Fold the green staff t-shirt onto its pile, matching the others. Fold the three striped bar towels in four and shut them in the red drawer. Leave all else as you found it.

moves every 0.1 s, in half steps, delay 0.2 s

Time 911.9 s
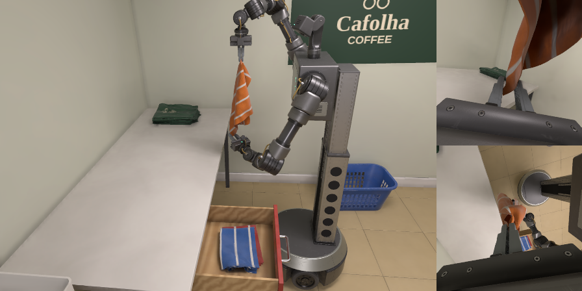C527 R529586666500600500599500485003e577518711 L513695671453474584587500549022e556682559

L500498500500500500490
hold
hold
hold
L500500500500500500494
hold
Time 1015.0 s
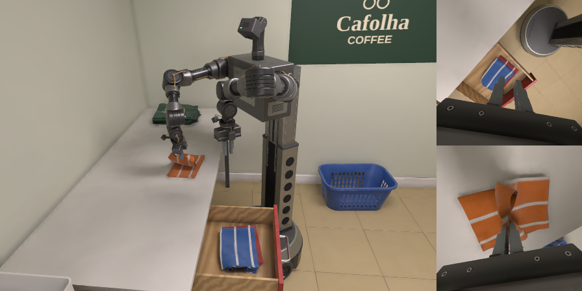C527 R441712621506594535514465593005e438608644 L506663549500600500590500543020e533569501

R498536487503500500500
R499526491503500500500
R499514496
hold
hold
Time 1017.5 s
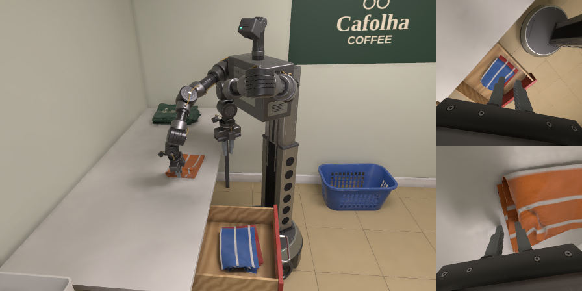C527 R439723602505595530515469594024e456622628 L506663549500600500590500543020e533569501

R498478480494500502500
R499464488494500502512
R500452507490500503500
R502448523484500502524
R503456535482500503500
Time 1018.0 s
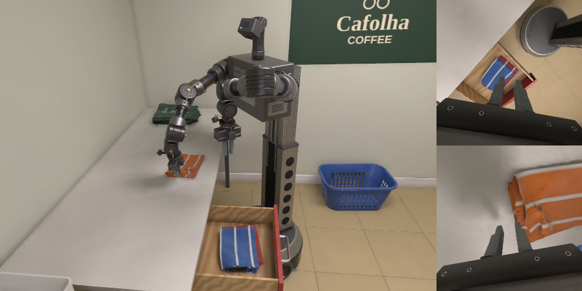C527 R438717598503597524515475596033e450616631 L506663549500600501590500543020e534569501

R506476543484500502507
R509494543488500501500
R507504534490500500500
R505506521
hold
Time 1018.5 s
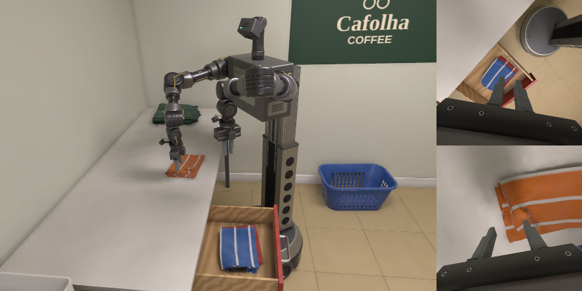C527 R439712607501599512515488598054e435608649 L505663549500600500590500543020e534569501

hold
hold
R506506498496500501500
R512512496491500501500
R520520493485502503500
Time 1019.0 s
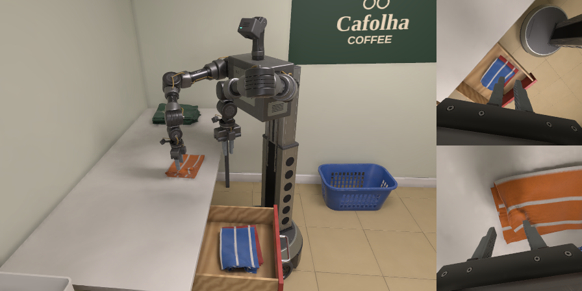C527 R440713608501600509515491598054e434609651 L506663549500600500590500543020e534569501

R525522490482502503500
R527524490480500502500
R525520490480500502500
R519518492484500502500
R515514494488500501500
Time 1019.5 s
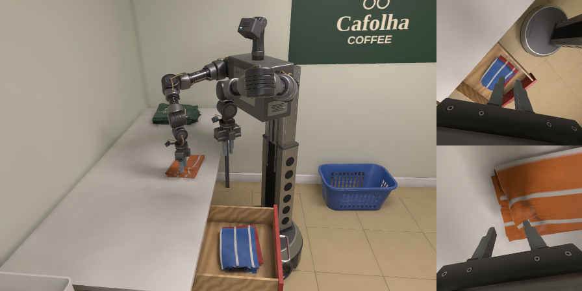C527 R445718606499600495516505599054e431614658 L505663549500600500590500543020e534569501

R508520497
R504528499
R502530499
R502524499
R500518500
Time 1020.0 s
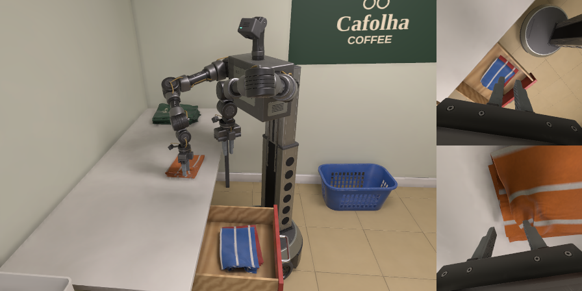C527 R447723605499600490516510598054e431619659 L505663549500600500590500543020e534569501

R500514503
hold
R500502500
R501500494
R502500489
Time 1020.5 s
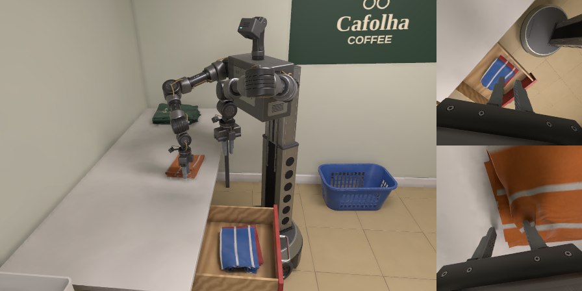C527 R447726605499600490516510598054e432621659 L505663549500600500590500543020e534569501

R503500483
R503500480
R502500479
R502500479
R502500479
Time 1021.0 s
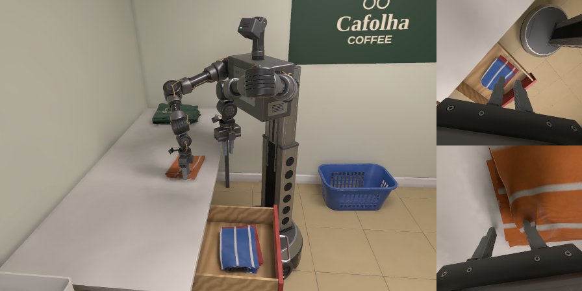C527 R448726601499600490516510598054e434621656 L505663549500600500590500543020e533569501

R502500479
R503500483
R501500487
R501490492
R499478498e496478498
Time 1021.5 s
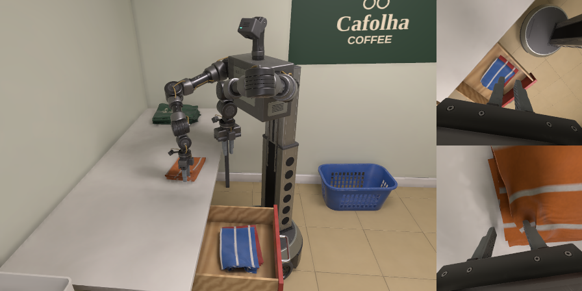C527 R448726597499600490516510598054e436622652 L505663549500600500590500543020e533569501

R495464506
R489458513
R491470509
hold
hold
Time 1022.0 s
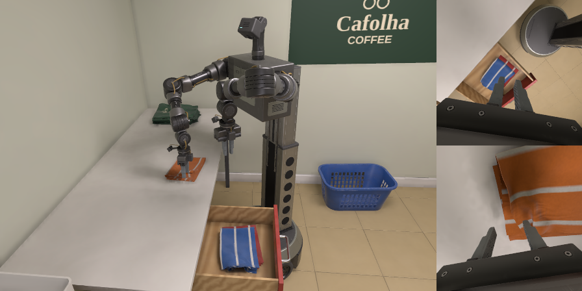C527 R447719598498599490516510598054e433616654 L505663549500600500590500543020e533569501

R500500500
hold
hold
hold
hold
R501498502
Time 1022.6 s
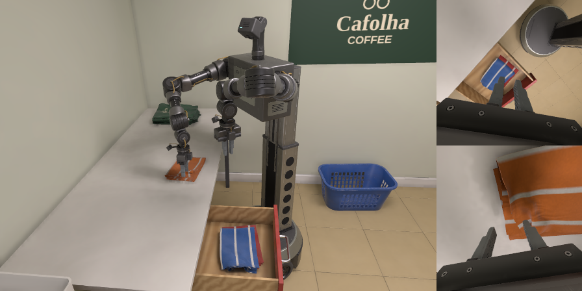C527 R447719598499600490516510598054e433615654 L505663549500600500590500543020e533569501

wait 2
R500500500
hold
R498498504503500500500
R494494512507500500500
R486488522512500499500
R480484531516500498500
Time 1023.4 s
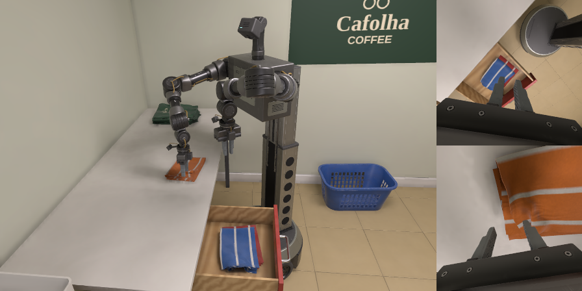C527 R447718598499600491516509598054e433615653 L505663549500600500590500543020e533569501

R477480536519500496500
R478480535519500496500
R480482531518500497500
R485486523514498500500
R490492514509498499500
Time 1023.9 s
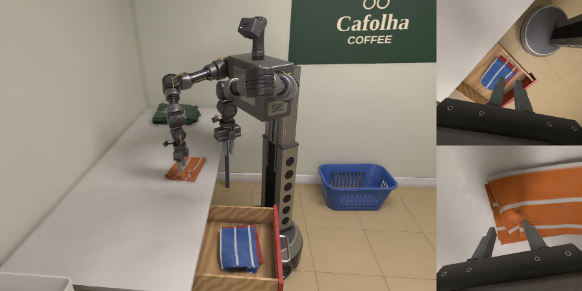C527 R442714606501600506516494599054e433610652 L505663549500600500590500543020e533569501

R497496507504500499500
hold
hold
hold
R511506502497500500500
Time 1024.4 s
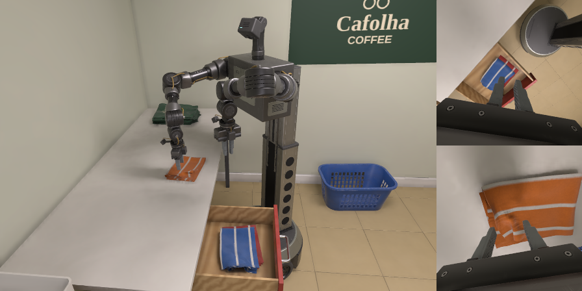C527 R440712609501599511515489598054e434609651 L505663549500600500590500543020e533569501

R523512505496500501500
R537518511491500501500
R546522514490500503497
R549524514488500501500e491514521
R546522514490500500500e495516513
R537516511493500500500
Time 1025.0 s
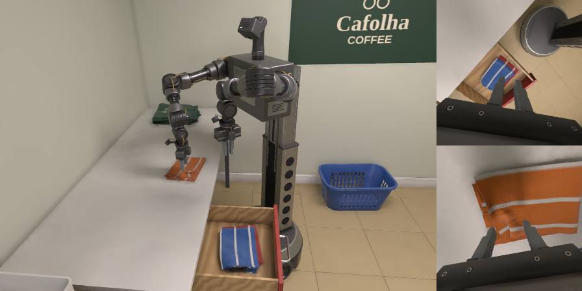C527 R448716611500600505515495599051e432613655 L505663549500600500590500543020e534569501

R526514506496500501500
R514522502
R504530502498500501500
R501532502
R500528500
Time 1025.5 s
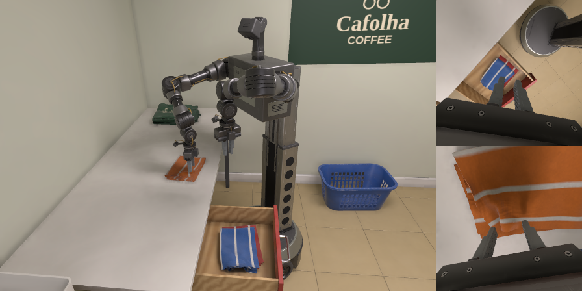C527 R455722612500600500515500599051e432618657 L506663549500600500590500543020e534569501

R500522500
R500514500
R500508500
R500504500500500500506
R499504498
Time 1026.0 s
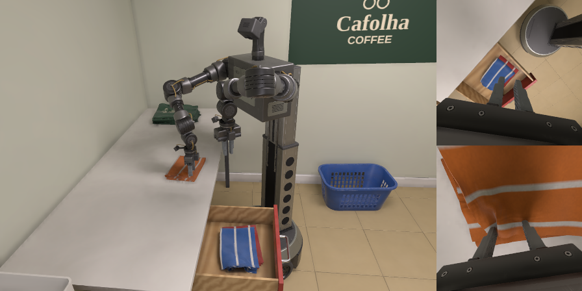C527 R455727612499600500515500599051e433621656 L505663549500600500590500543020e534569501

R499504496500500500512
R500504493
R500504493500500500506
R500504493
R498504494500500500506
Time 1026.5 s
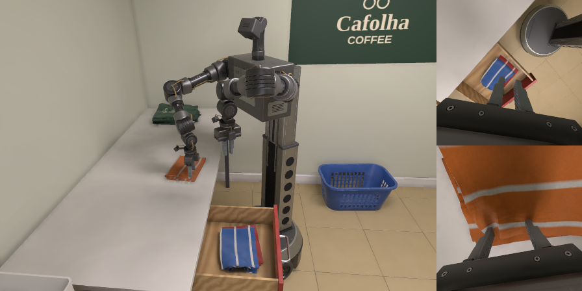C527 R455727612499600500515500599068e434621656 L506663549500600500590500543020e534569501

R499504491
R499504491500500500505
R499504491
R498504494500500500505
R498504494
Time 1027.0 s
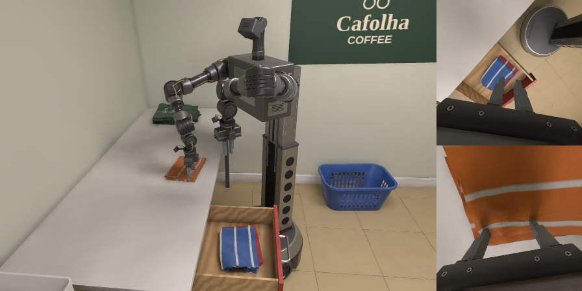C527 R454727610500600500515500599079e434621654 L506663549500600500590500543020e534569501

R499504496
R499504496
R500502497
R502492499
R500480500500500500497
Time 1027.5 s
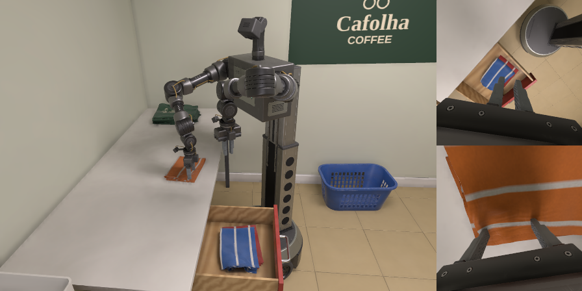C527 R454727609499600500515500599084e435621654 L506663549500600500590500543020e534569501

R498460501
R500450503
R501462502
R501484502
hold
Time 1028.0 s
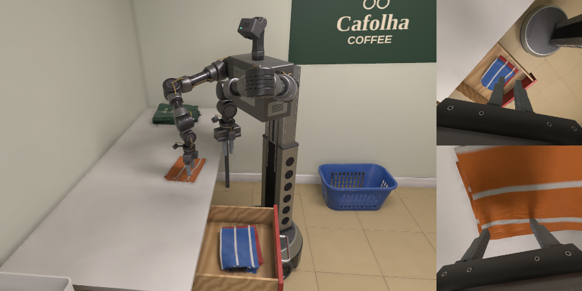C527 R454719609499600500515501599081e433616655 L505663549500600500590500543020e534569501

hold
hold
hold
R492496496502500499496
R481490491506500498488
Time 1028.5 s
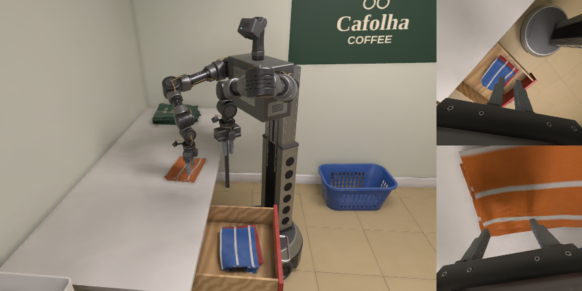C527 R454718609500600500515500599081e433615655 L505663549500600500590500543020e534569501

R467484484509500499500
R459482480510500497492
R456480480510500497500
R462482481509500499496
R470484485507500500500e515482472
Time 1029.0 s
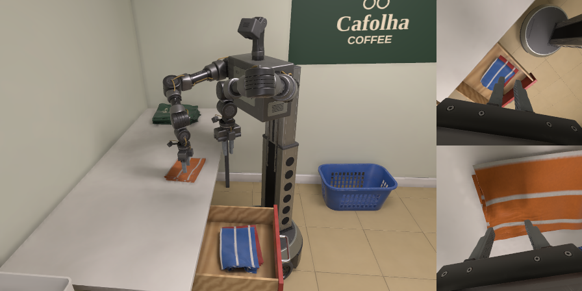C527 R446715605502600507515493599061e435612650 L505663549500600500590500543020e534569501

R479488491504500499500
R487494495
hold
hold
R501500502
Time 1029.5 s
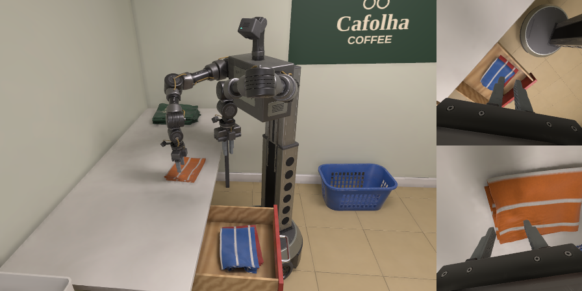C527 R441713603502599510515489598057e437610646 L506663549500600500590500543020e534569501

hold
R500506497503504500500
R497518490503508500500
R495532486503510500500
R495540489
R497546492
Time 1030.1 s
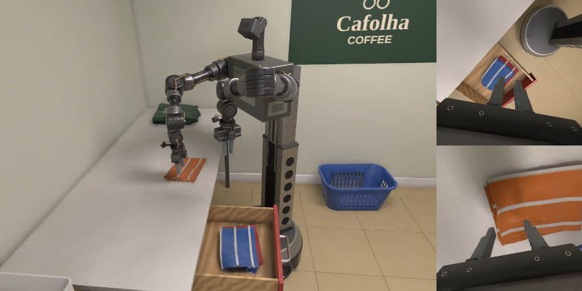C527 R441716601503599512519488597057e439613644 L506663549500600500590500543020e534569501

R500552497
R501546502
R501530502
R499514498
R499508498
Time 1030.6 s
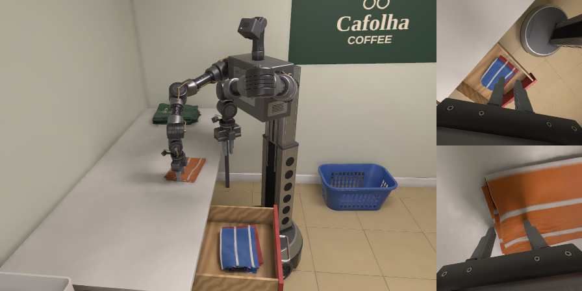C527 R441727600503599512520488597057e443621641 L505663549500600500590500543020e534569501

R501506502500500500497
R501506504
R502506506502500499492
R501506509504500499500
R503506510504500499495
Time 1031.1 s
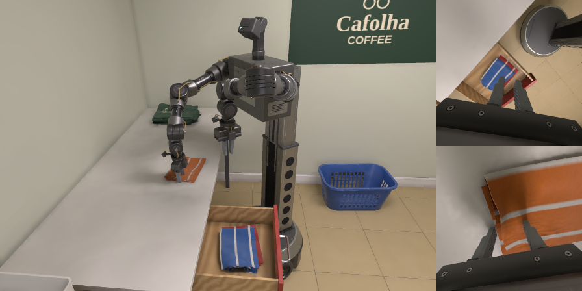C527 R441727600502599511520488597049e443622642 L506663549500600500590500543020e534569501

R502506513504500499500
R503506515504500499495
R503506515506500498500
R503506515506500498495
R503506515
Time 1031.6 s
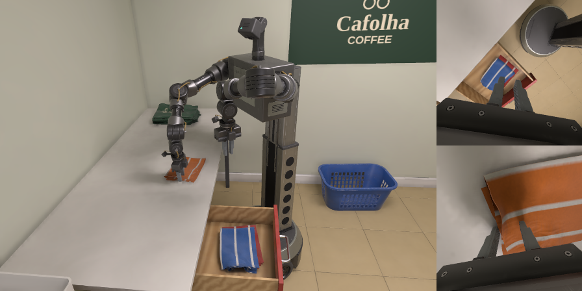C527 R441727601503599513521487597041e443622641 L506663549500600500590500543020e534569501

R503506515504500499494
R503506515506500498500
R502504513506500498495
R502504513
R502504513504500499496
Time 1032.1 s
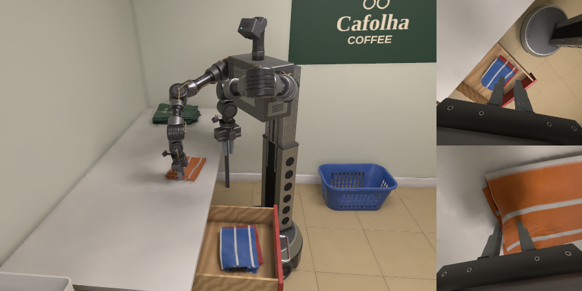C527 R441727603503599515521485597026e443622641 L506663549500600500590500543020e534569501

R502506513
R503504510504500499495
R502504513
R503504510504500499494
R501506509504500499500
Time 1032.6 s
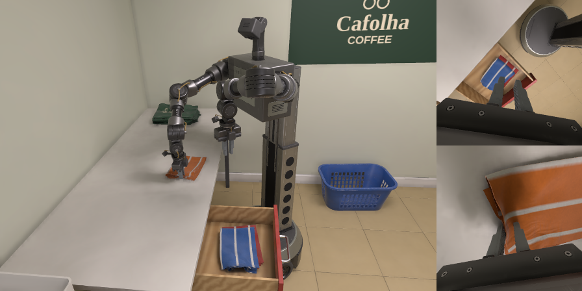C527 R442727605503599517521483596019e443622642 L506663549500600500590500543020e534569501

R502506506503500498494
R503506508
R503508508502500499496
R501508509
R503510508502500499500
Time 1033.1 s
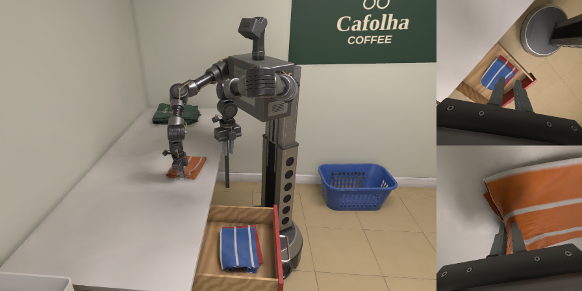C527 R442727606504598520521480596008e443622641 L506663549499600500590500543020e534569501

R503510508
R503510508502498499500
hold
R501510502500500500500
hold
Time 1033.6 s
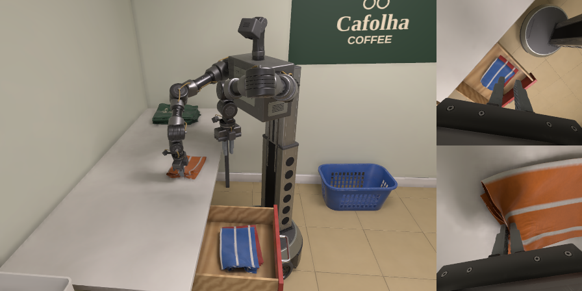C527 R442727607504598521520479596006e443622641 L506663549500600500590500543020e534569501

hold
hold
R501502502
R502494503497500500500
R501484504496500501495
R501474504494500502500
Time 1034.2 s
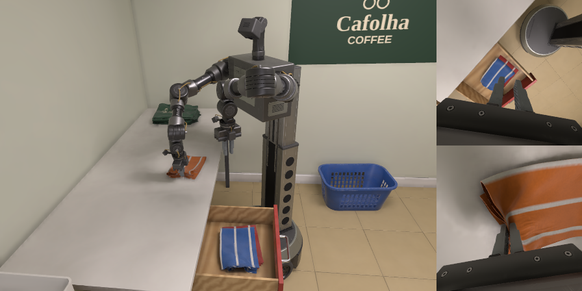C527 R442726608504598520520479596005e442622642 L505663549500600500590500543020e534569501

R502464506494500502500
R502462506494500502500
R500464507496500501500
R499470506496500501500e484470516
R501476504
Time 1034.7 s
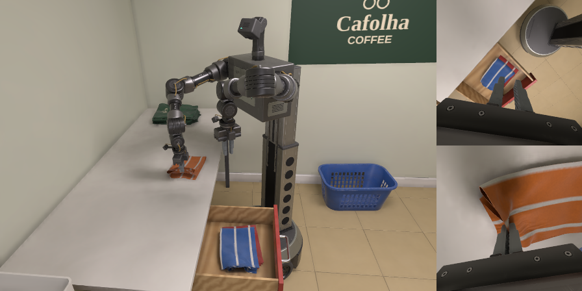C527 R442719609503599516520484597003e437615648 L506663549500600500590500543020e534569501

R501482502497500500500
hold
hold
hold
hold
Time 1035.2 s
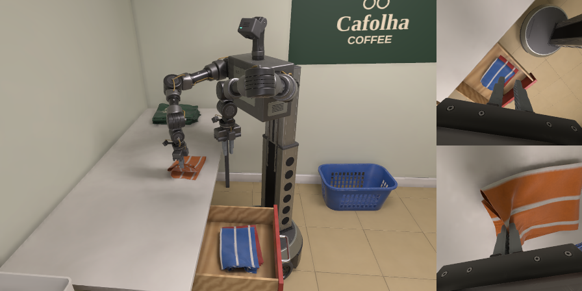C527 R442715610503599514520485597003e435611650 L505663549500600500590500543020e534569501

hold
R500508500504500499500
R500516497510500497500
R501524494518500497500
R500528493522500497500
R498530494524500495500
R499524496519500496510
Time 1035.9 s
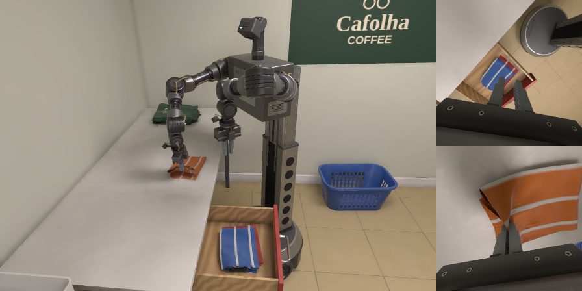C527 R442719609505597525520475595003e442616641 L505663549500600500590500543020e533569501

R501514494
R500506497504500499516
R499502498
R499502496
R498502487498500501500
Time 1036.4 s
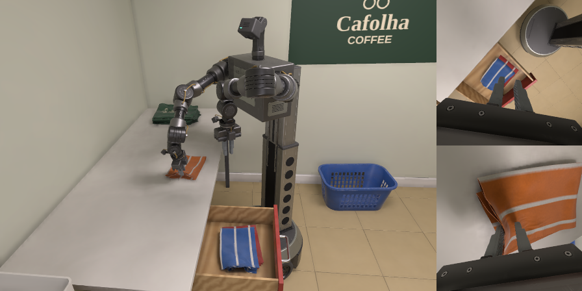C527 R442723608508594534519466592023e451622632 L505663549500600500590500543020e533569501

R498502480497500502500
R495502472494500502500
R494502467494500502500
R494500465491500501500
R497496465491498501500
